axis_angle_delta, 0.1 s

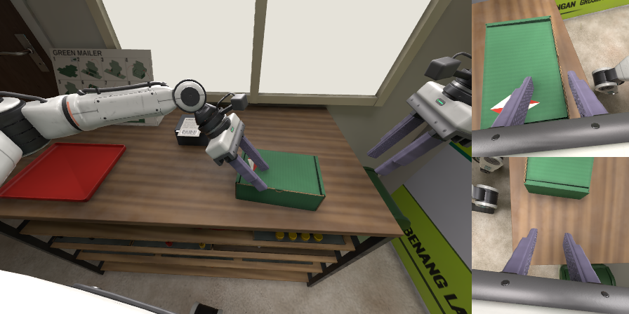R 507 -242 158, -1 26 -97, 100 4 0, 46. L 447 21 97, -3 -65 -76, -100 -3 7, 60. Base. Camera 148 19 458, 69 17 -71, 24 -97 0

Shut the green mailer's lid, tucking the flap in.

right position: 0.0 0.2 -0.1
left position: -0.1 0.1 -0.1; rotation: 0.44 0.90 -0.04 0.8; gripper: 6.0
base: 0.0 0.0 0.0
